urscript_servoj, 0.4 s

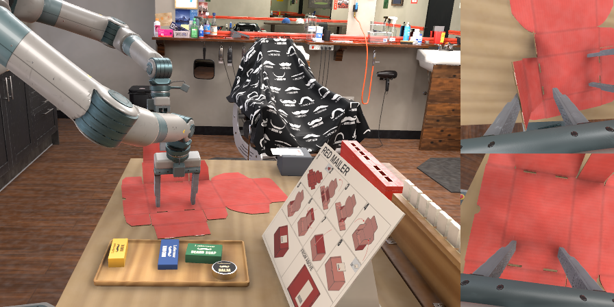R joints 52 29 -84 87 66 -63 -33, 567 -79 17, 0 28 -96, 100 1 0, 95. L joints 70 38 -97 104 73 -68 69, 551 145 126, 0 -15 -99, 1 -99 15, 70. Torso joints 865. Base. Camera 397 -1377 594, 24 92 -31, 97 -24 3
servoj([0.9118, 0.5005, -1.4606, 1.5120, 1.1577, -1.0941, -0.5846]) # right
rq_move(65) # right
servoj([1.2249, 0.6597, -1.6878, 1.8084, 1.2730, -1.1795, 1.1988]) # left
rq_move(115) # left
set_torso([0.865])
set_base([0.000, 0.000, 0.0000])

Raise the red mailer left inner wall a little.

servoj([0.8936, 0.4880, -1.4662, 1.4732, 1.1559, -1.0696, -0.6084]) # right
rq_move(64) # right
servoj([1.1859, 0.7846, -1.7624, 2.0450, 1.1173, -1.2270, 1.3545]) # left
set_base([0.000, 0.000, -0.0002])
